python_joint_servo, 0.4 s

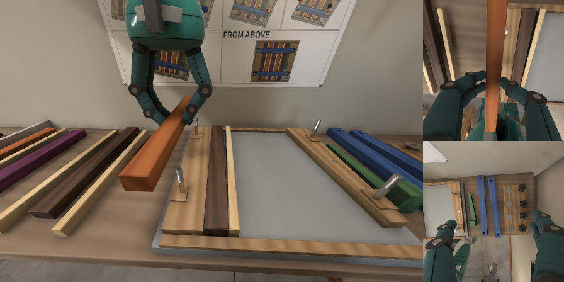R joints 73 93 -42 114 -82 90 -54, 435 -354 254, 25 3 -97, 10 -99 0, 126, tips 0 -75 146, 12 74 147, -12 74 147. L joints 103 53 -86 112 -80 79 -6, 396 101 123, -4 2 -100, 10 -99 -2, 19, tips 0 18 145, 12 -19 146, -12 -19 147. Torso joints 478. Base. Head 9 33. Camera 196 13 211, 83 13 -55, 15 -99 0
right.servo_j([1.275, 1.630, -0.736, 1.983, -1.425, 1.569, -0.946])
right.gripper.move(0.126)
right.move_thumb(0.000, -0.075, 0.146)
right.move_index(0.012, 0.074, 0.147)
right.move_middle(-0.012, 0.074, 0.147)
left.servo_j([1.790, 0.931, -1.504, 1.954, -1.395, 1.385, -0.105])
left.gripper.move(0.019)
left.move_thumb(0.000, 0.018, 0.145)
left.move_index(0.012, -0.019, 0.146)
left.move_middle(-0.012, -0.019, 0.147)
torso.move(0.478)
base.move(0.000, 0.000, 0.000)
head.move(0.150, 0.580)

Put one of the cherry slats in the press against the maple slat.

right.servo_j([1.278, 1.633, -0.732, 1.985, -1.422, 1.569, -0.946])
left.servo_j([1.826, 0.636, -1.525, 1.737, -1.399, 1.362, -0.028])
left.gripper.move(0.004)
left.move_thumb(0.000, -0.001, 0.137)
left.move_index(0.012, -0.003, 0.140)
left.move_middle(-0.012, -0.002, 0.141)
torso.move(0.477)
head.move(0.149, 0.578)
